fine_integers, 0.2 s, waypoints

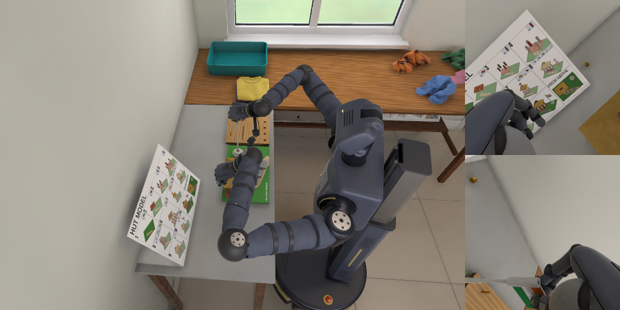R 550 -231 238, 20 -55 -81, 97 25 7, 0, tips 15 40 125, 24 51 126, 7 52 125, -10 43 56, -22 41 51. L 484 98 209, 0 0 -100, -99 -13 0, 27, tips 14 -17 124, 15 -76 126, 6 -43 74, -10 -40 66, -21 -40 59. Base. Camera 201 717 1187, 24 -59 -77, -94 -33 -4
55012,-23134,23766,15954,20241,-4373,0,1546,3960,12500,2394,5143,12593,680,5219,12499,-974,4312,5608,-2160,4145,5068,48357,9818,20869,-23635,20677,-57,2728,1442,-1750,12434,1510,-7614,12557,620,-4342,7443,-1019,-3998,6586,-2111,-3956,5916,0,0,0

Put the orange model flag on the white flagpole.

55015,-23128,23443,15948,20236,-4365,0,1704,5050,12164,2240,4629,12433,615,4733,12244,-985,4335,5598,-2087,4062,5117,48360,9824,20866,-23636,20677,-56,2755,1455,-1675,12436,1491,-7640,12557,619,-4348,7460,-1026,-3986,6574,-2075,-3960,5929,0,0,1
